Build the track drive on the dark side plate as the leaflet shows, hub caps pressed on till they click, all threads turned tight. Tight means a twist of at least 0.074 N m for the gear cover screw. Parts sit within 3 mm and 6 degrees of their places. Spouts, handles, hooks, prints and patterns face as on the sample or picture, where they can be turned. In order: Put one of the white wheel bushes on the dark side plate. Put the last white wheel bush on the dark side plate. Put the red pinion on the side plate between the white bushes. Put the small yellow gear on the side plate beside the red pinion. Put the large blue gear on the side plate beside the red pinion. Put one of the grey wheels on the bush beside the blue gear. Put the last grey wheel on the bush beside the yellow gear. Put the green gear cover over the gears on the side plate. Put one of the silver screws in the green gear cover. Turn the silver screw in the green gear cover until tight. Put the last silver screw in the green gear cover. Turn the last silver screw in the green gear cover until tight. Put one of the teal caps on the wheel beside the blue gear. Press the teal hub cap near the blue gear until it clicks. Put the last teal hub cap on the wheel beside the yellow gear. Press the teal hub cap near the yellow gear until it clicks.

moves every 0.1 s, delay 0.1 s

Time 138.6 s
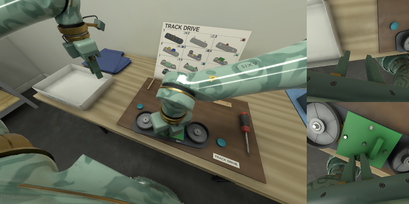C551 R513592288500600501590499543012e580512276 L446559333501600500572499431035e384523300

R500499500500463499500
R500500499500485500500
hold
hold
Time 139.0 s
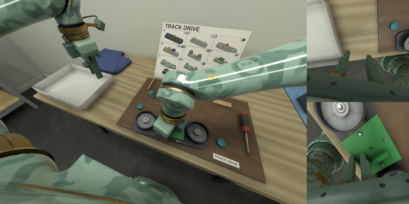C551 R513592288500600501563499578012e579510276 L446559333501600500572499431035e384523300

R500499500500525500488
R500499500500550500500
R501499500500561500500
R500499500500561500500e504510502
